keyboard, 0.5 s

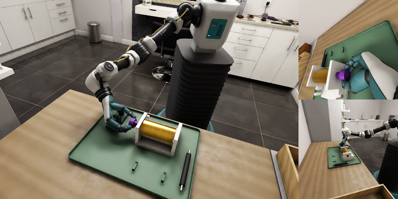R -40 477 475, 93 30 -20, -32 42 -85, 29, tips 15 24 125, 24 68 125, 6 68 125, -10 43 56, -22 42 51. Base. Camera 538, 4 61 79, 100 -7 0

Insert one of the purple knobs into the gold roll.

> d1 r1 i3 l1 x15
